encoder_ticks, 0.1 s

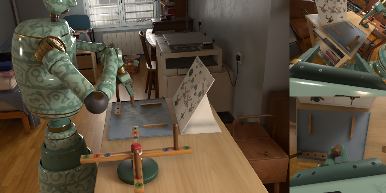R joints 50 42 -50 137 98 -133 -73, 402 -163 952, 33 9 -94, 23 -97 -1, 16. L joints -42 65 29 122 138 -53 126, 355 307 947, 41 -78 -47, -85 -51 11, 110. Torso joints 324. Base. Camera 320 -1533 1486, 10 92 -38, 99 -13 -6
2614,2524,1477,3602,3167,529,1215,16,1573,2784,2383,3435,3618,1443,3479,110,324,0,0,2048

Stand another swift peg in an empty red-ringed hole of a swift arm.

2583,2618,1544,3607,3172,564,1219,0,1573,2784,2382,3434,3618,1444,3478,110,324,0,0,2048
